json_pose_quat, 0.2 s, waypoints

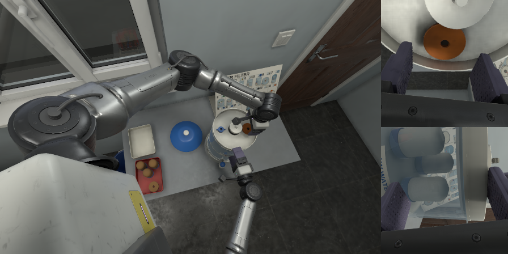R 447 82 1056, 27 95 -17, 5 17 98, 94. L 564 152 1133, 0 0 -100, 46 89 0, 71. Base. Head 60 69. Camera 188 49 1820, 18 31 -93, 87 -50 0
{"right": {"position": [0.447, 0.082, 1.056], "rotation": [0.087, 0.106, 0.759, 0.636], "gripper": 0.094}, "left": {"position": [0.564, 0.152, 1.133], "rotation": [0.002, -0.235, -0.972, 0.001], "gripper": 0.071}, "base": [0.000, 0.000, 0.000], "head": [1.051, 1.201]}

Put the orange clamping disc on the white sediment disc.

{"right": {"position": [0.445, 0.081, 1.053], "rotation": [0.092, 0.109, 0.764, 0.629]}, "left": {"position": [0.564, 0.152, 1.113], "rotation": [0.000, -0.239, -0.971, -0.001]}, "head": [1.049, 1.200]}
